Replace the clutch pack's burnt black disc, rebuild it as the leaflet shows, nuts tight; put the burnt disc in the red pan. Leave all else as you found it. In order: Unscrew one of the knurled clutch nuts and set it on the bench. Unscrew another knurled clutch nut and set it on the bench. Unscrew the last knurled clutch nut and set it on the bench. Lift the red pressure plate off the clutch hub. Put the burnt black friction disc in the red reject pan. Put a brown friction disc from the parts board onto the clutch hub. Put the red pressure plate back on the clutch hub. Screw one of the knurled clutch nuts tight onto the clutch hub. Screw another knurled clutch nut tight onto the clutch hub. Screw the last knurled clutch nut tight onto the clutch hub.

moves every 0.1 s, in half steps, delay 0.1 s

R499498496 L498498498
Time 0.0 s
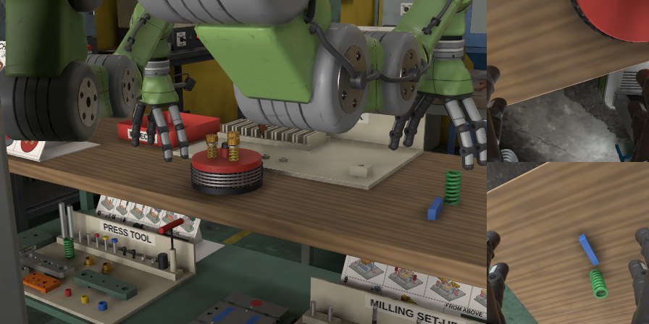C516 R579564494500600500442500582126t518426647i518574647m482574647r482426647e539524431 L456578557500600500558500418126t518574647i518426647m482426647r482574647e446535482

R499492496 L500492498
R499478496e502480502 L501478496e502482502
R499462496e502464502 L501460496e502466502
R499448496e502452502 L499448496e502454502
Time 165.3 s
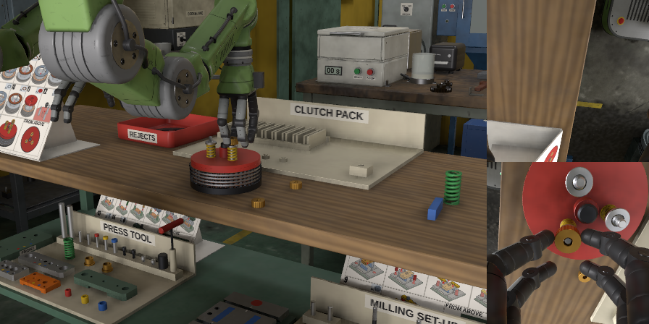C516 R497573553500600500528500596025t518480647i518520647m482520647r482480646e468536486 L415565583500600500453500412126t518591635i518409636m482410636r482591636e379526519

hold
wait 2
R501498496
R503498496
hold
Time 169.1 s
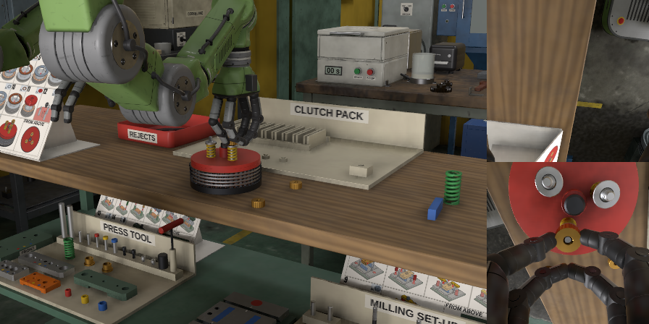C516 R496573551500600500577500564018t516484646i518518646m482504642r482495642e467538484 L415565583500600499453500412126t518591635i518409636m482410636r482591636e379526519

R495494497502540502500t503540474i499448458
R494496501500526500500i499449458
R495496503500512500500i498449459
Ri498449459
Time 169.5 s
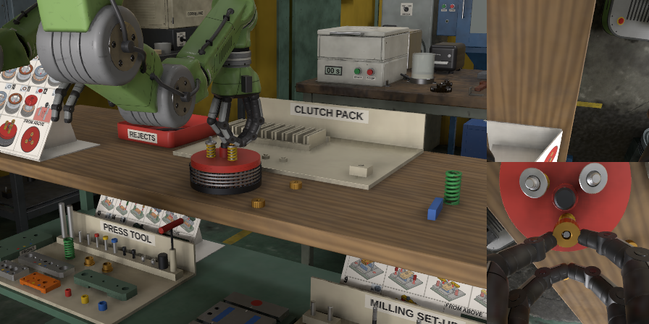C516 R497573549501600500589500546016t517484646i518515645m482504642r482495642e467538484 L416565582500600500453500412126t518591635i518409636m482410636r482591636e379526519

R494494509
hold
Rt500539473i500452461
R495500503500500500500
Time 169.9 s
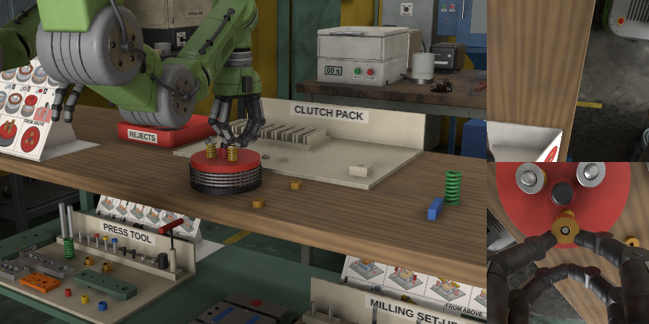C516 R497573548500600499589500545013t518484646i518513645m482504642r482495642e467538484 L416565582500600500453500412126t518591635i518409636m482410636r482591636e379526520

hold
hold
R490496508t502524484i500461467m500457463r500542464
Ri500461466
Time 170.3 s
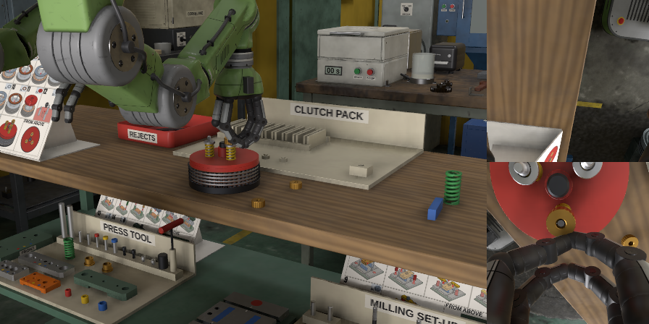C516 R498573548501600499589500545000t517499639i518504642m482504642r482495642e467538483 L416565583500600500453500412126t518591635i518409636m482410636r482591636e379527520

hold
Rt501519487i500465471m500463469r500537470
Rt501503498i500484490m500484489r500517490
Rt501484505i500510502m500511502r500490502
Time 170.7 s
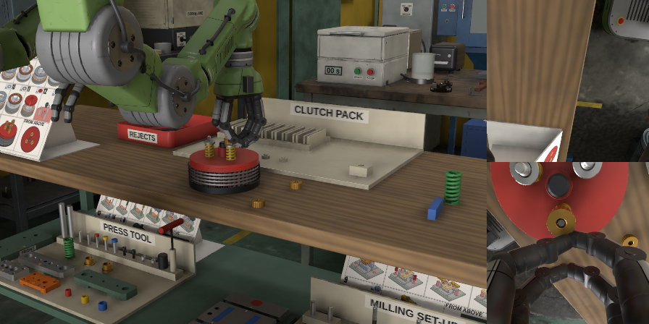C516 R498573548501600499589500545000t516498640i518506643m482504643r482495642e467538483 L416565582500600500453500412126t518591635i518409636m482410636r482591636e379527519

Rt501478506i500518504m500520504r500481504
Rt501479506i500517504m500519504
Rt501478507r500487503
Rt502477507i500504501m500505501r500496501
